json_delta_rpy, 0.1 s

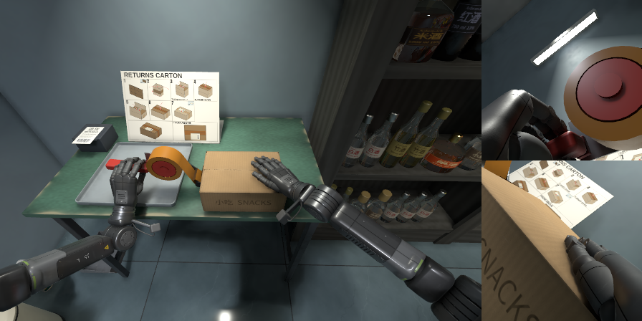R 549 -58 806, 37 27 -89, 72 52 46, 28, tips 50 105 74, 27 143 97, 4 153 102, -18 145 97, -40 123 85. L 562 356 881, 100 -1 -4, -4 3 -100, 16, tips 14 -30 124, 20 -60 125, 4 -61 125, -13 -63 121, -26 -63 108. Base. Head 3 41. Camera 104 6 1364, 72 4 -69, 6 -100 0

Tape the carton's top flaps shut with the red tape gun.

{"right": {"grip": 0.26}, "left": {"position": {"x": -0.1, "y": -0.8, "z": 0.2}, "grip": 0.01}}
